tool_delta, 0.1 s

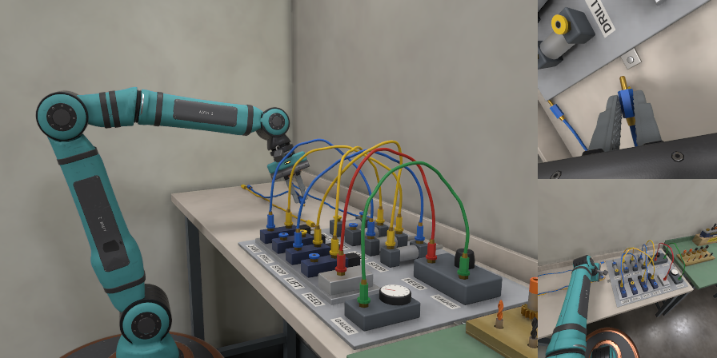R 82 361 1414, 34 93 -16, -94 33 -11, 15. Camera 453, 0 21 98, 100 2 0

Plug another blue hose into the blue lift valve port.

R531555467508476540485
